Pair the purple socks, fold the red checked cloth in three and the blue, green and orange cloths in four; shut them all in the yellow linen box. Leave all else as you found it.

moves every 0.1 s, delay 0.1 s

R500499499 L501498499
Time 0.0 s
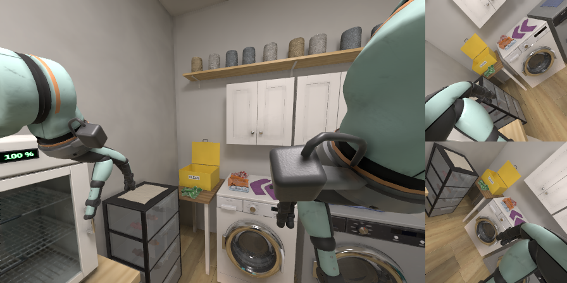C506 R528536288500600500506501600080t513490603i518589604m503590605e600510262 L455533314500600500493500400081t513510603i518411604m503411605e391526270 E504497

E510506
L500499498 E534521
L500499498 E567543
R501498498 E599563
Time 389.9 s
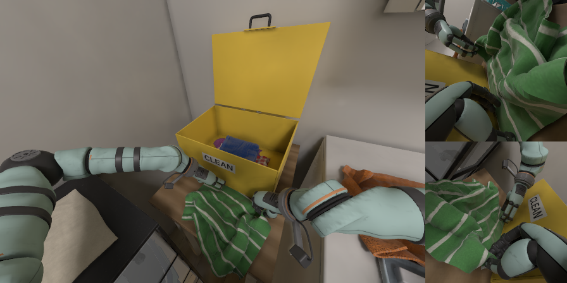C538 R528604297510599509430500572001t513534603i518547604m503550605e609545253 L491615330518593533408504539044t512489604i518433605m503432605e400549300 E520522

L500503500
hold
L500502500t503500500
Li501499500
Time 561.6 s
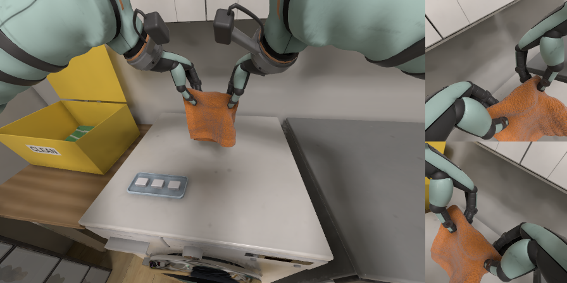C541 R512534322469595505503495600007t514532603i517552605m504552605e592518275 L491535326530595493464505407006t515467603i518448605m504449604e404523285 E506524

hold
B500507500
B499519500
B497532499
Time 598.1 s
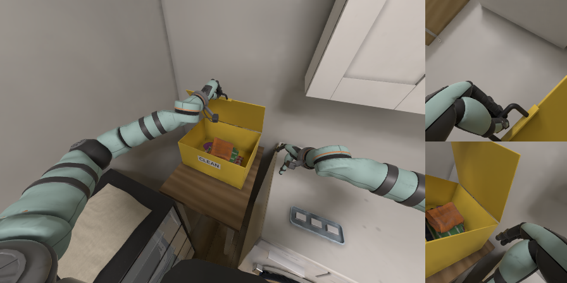C542 R565606339477595519511483598080t512489603i518588604m503590605e627562255 L508560388539555574474583451000t513469605i518458605m503457604e419569314 E512538

L485522471496500502500
L485525472496500502500e480510487
L486527473496500502500e481510486
L487529474496500502500e483512485
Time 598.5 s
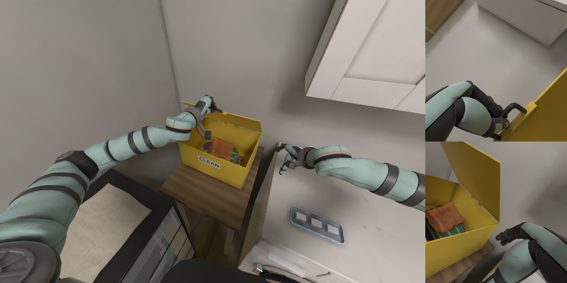C542 R565606339477595519511483598080t512489603i518588604m503590605e627562255 L502571376538560570471580447000t514469605i518458605m503457604e410574308 E512538

L487531475496500502500
L488533477496500502500
L489533479496500503500
L490534481496501503500
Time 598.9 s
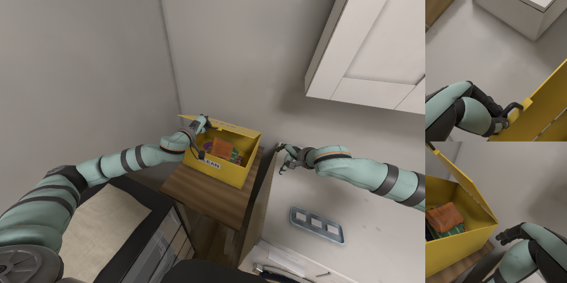C542 R565606339477595519511483598080t512489603i518588604m503590605e627562256 L497587367536565567469576442000t514468605i518458605m503457604e404581301 E512538

L492534484496501502500e493511488
L493533486496500502500e496510490
L495530489497500502500e498511491
L496527491497500502500t501487495
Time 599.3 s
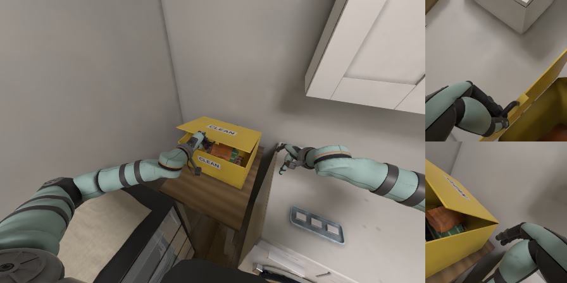C542 R565606339477595519511483598080t512489603i518588604m503590605e627562256 L494602361534570563467571438000t514468605i518458606m503457603e400587295 E512538

L496524492497500502500
L497520493
R499498498 L498517495498500501500
L498515495498500501500
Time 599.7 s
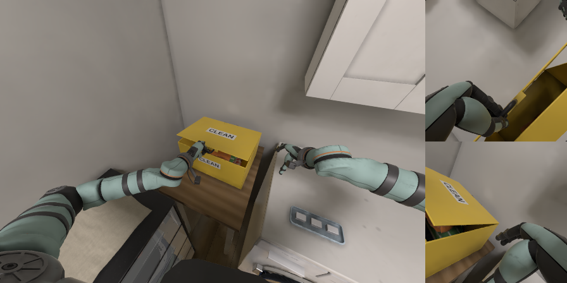C542 R565606339477595520512483598080t512489603i518588604m503590605e627562256 L492613359532573561466569436000t514467604i518457606m503457604e400592291 E512538

L498511496
L499508496499500501500
hold
L499500497
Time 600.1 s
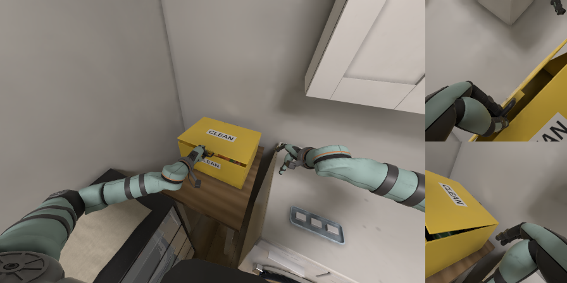C542 R565606339477595519512483598080t512489603i518588604m503590605e627562256 L492618359531574559465567435000t514467604i518457606m503457604e401594290 E512538

hold
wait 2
L499500498
L499502499
L500503499e501499502
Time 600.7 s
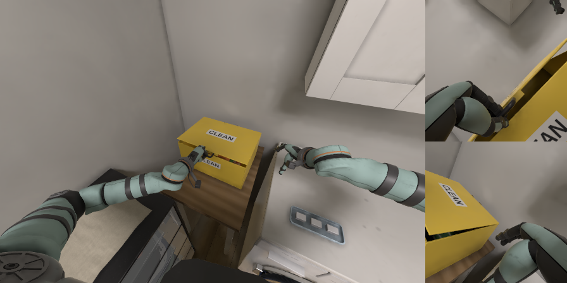C542 R565606339477595520512483598080t512489603i518588604m503590605e627562256 L492618359531574559465567435000t514467604i518457606m503457604e401595290 E512538

L500503499t500488496
L500504500
L500504499
L499504499
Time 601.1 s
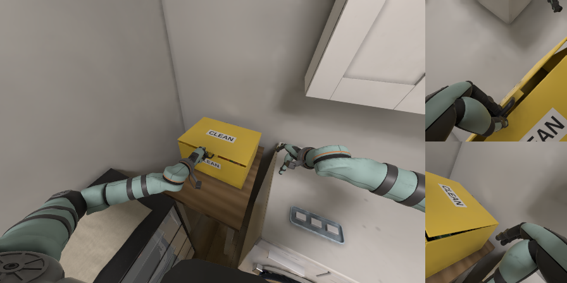C542 R565606339477595520512483598080t512489603i518588604m503590605e627562256 L493620360531574559465567435000t513467604i518458606m503457603e402595290 E512538

L500504500
L500504500
L500504499
L500504500
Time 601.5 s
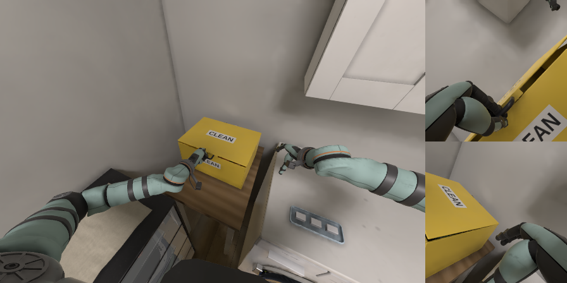C542 R565606340477595520512483598080t512489603i518588604m503590605e627562257 L493622360531574559465567435000t513466604i518457606m503457603e402596290 E512538

L500504500
L500505500
L500505500
L499505500
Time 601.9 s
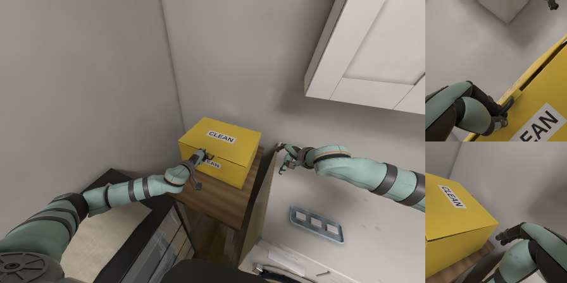C542 R565606340477595520512483598080t512489603i518588604m503590605e627562257 L493623360531574559465567435000t513466604i518457606m503457603e403597290 E512538

L500505500
L500504500
L499504500
hold
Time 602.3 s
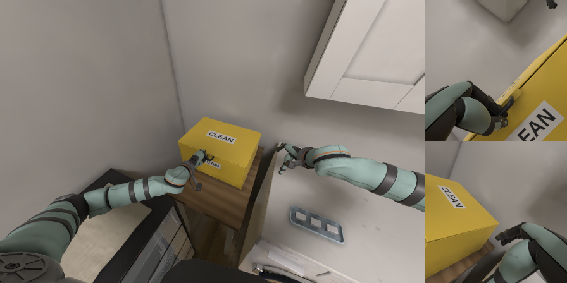C542 R565606340477595520512483598080t512489603i518588604m503590605e627562257 L493625360532574559465567435000t513466604i518457606m503457603e403598289 E512538

hold
L500502500
hold
L499499499500500500500
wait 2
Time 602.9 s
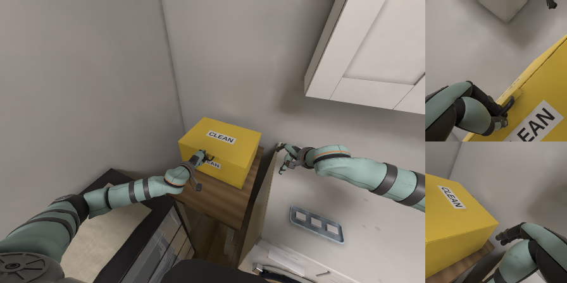C542 R565606340477595520512483598080t512489603i518588604m503590605e627562257 L493625360532574559465567434000t513466604i518457606m503457603e403598289 E512538

hold
L499498499t502490497i498510496
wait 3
Lt501490496i500509496
L499500499t501495498i500504498
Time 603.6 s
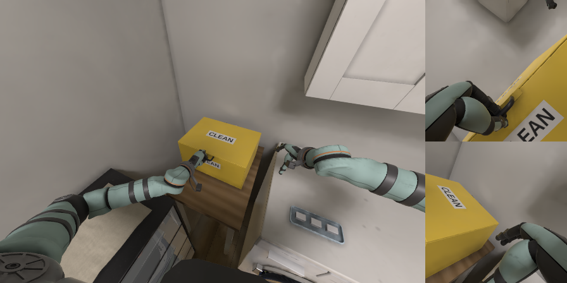C542 R565606339477595520512483598080t512489603i518588604m503590605e627562256 L492625359531574559465567434000t513466605i517457606m503457603e402598289 E512538

L499501500t500501500i499500500
L499501500i499499500m500499500
Lt500503500i500499500m500498500
Lt500503500i500499500m500497500
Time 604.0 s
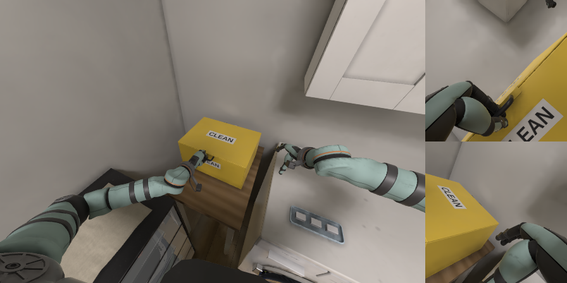C542 R565606340477595520512483598080t512489603i518588604m503590605e627562256 L492625360531574559465567435000t513467604i516454606m503457603e403598289 E512538

Lm500498500
Li500499499m500499500
Lt500499500i500499499m500502500
Lt500502500i500494499m500498500
Li500493498m500498500
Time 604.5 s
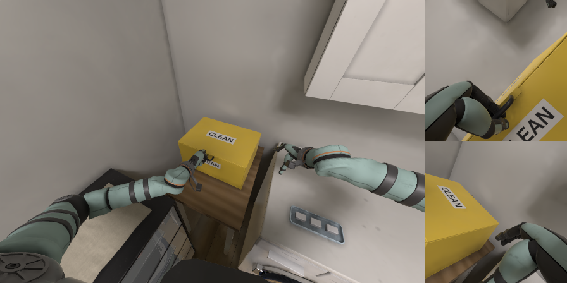C542 R565606339477595520512483598080t512489603i518588604m503590605e627562256 L492625360531574559465567435002t513469604i516454606m503455603e403598289 E512538

hold
Li501497499m500498501
L500498498t500503500i501498500m500495501
Lt500502500i501500501m500496501
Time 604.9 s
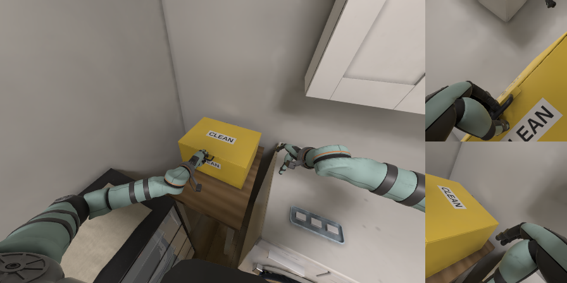C542 R565606339477595520512483598080t512489603i518588604m503590605e627562256 L492625360531574559465567434008t513471604i517448604m503453604e403598289 E512538

Lt500505500i501497501m500494501
L499497499
hold
L500498499
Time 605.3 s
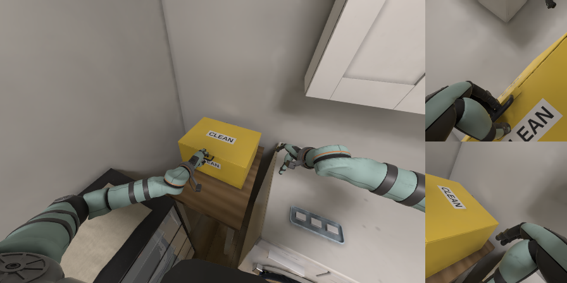C542 R565606339477595520512483598080t512489603i518588604m503590605e627562256 L492625359531574559465567434017t512476604i518446605m503446605e403598288 E512538

Lm500499500
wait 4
L500498500
L501498501
hold
hold
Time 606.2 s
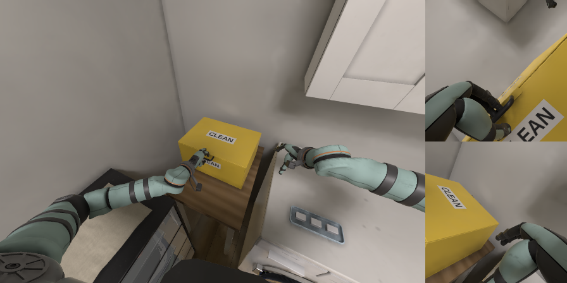C542 R565606340477595520512483598080t512489603i518588604m503590605e627562256 L493625360531574559465567435018t512476604i518445606m503445605e403598289 E512538

L500498498
L499495496
L497492493
L496490492
L496489492
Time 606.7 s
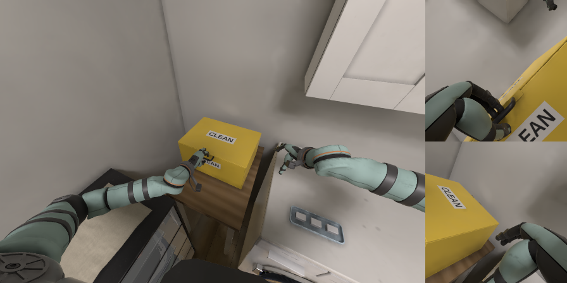C542 R565606339477595520511483598080t512489603i518588604m503590605e627562256 L492623358531574559465567434018t512476604i518445606m503445605e402597288 E512538

L496490492
L496490492t500503500i500497500m500497500
L495486489t500505500i500495500m500495500
L493482485t500503500i500497500m500497500e488488499
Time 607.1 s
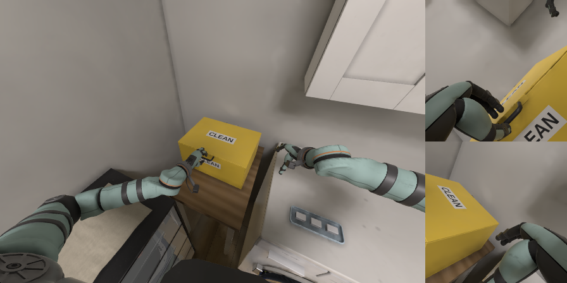C542 R565606340477595520512483598080t512489603i518588604m503590605e627562256 L490619355531574559465567435019t512477604i518445606m503445605e399596287 E512538

L492480484t500507500i500494500m500494500e487486499
L492480485t500502500i500498500m500498500e488487498
L493479489498500501500t500507500i500493500m500493500e490485501
L495478492496501502500t500502500i500498500m500498500
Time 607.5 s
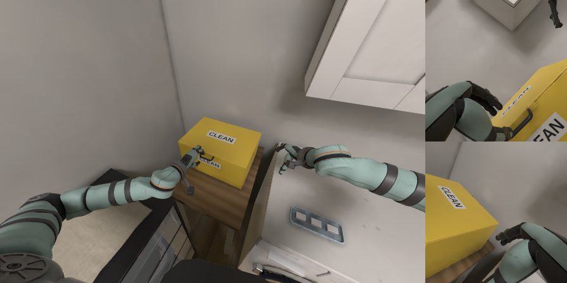C542 R565606340477595520511483598080t512489603i518588604m503590605e627562256 L487612349531574559465567434031t512483604i518439606m503439605e394590286 E512538

L496478493495501503500t501507500i500493500m500493500
L496478494495500503500t501502500i500499500m500499500
L496478493495500503500t500507500i500494500m500494500
L496478493495500503500t500502500i500498500m500498500
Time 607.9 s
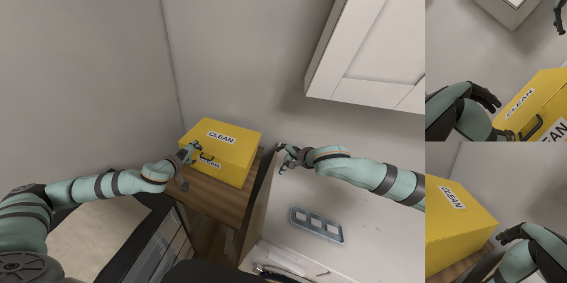C542 R565606340477595520512483598080t512489603i518588604m503590605e627562256 L485603346529579554462561430041t513487604i518434606m503434605e391582289 E512538

L496478493495500503500t500507500i500493500m500493500
L496479493495501502500t500510500i500489500m500489500
L498487495t500515500i500485500m500485500
L499495498499500501500t500517499i500486499m500483500
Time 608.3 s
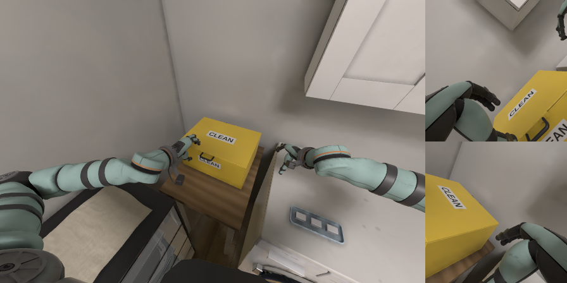C542 R565606340477595520512483598080t512489603i518588604m503590605e627562256 L483594343526584547459554426054t513494604i518427606m503427605e389573292 E512538

L500498499i500491499
Li500495499
hold
hold
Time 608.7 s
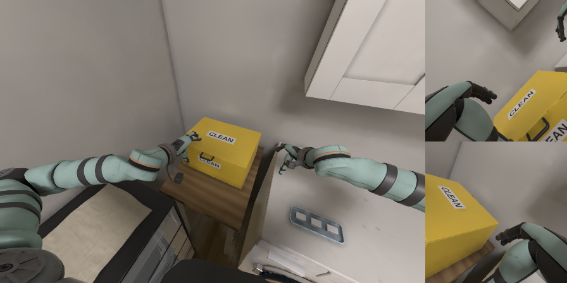C542 R565606340477595520512483598080t512489603i518588604m503590605e627562256 L483593343525585546459552426081t513510603i518412605m503410605e389571292 E512538

E497500
E482504
E455511
E422519
E391526
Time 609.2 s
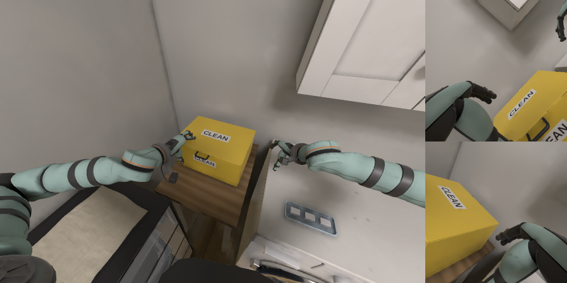C543 R557605344476595518505483598080t512489603i518588604m503590605e625562265 L475593341522585548464553423081t513511603i518411604m503410605e384571284 E508539

E368532
E355535
E353536
E363533
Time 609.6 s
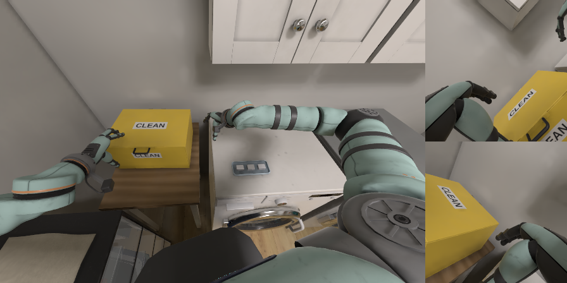C550 R492603358470595503455483587080t512489603i518588604m503590605e589559323 L422590314495585552508552415081t513511603i518411604m503410605e372569219 E478546

E384528
E414521
E449513
hold
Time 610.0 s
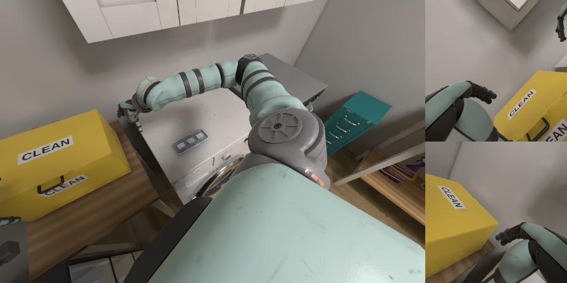C556 R428601336472595487416483552080t512489603i518588604m503590605e529557357 L390588263469585542550553431081t513511603i518411604m503410605e396567156 E447554

hold
hold
hold
hold
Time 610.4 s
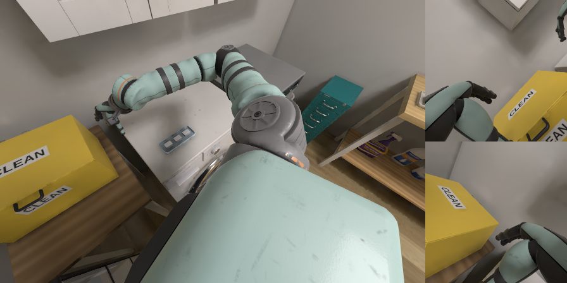C557 R419601330474595485412483545080t512489603i518588604m503590605e518557359 L388588254465585539556553436081t513511603i518411604m503410605e403566148 E442555

hold
hold
hold
hold
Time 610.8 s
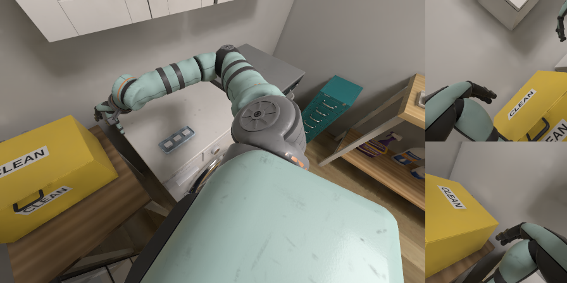C557 R419601330474595485412483544080t512489603i518588604m503590605e518557359 L388588254465585539556553436081t513511603i518411604m503410605e403566148 E442555

hold
hold
hold
hold
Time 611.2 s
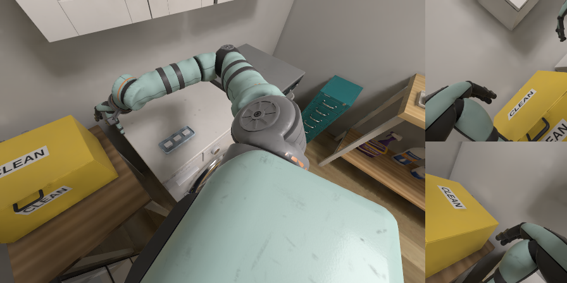C557 R419601330474595485412483544080t512489603i518588604m503590605e518557359 L388588254465585539556553436081t513511603i518411604m503410605e403566148 E442555

done
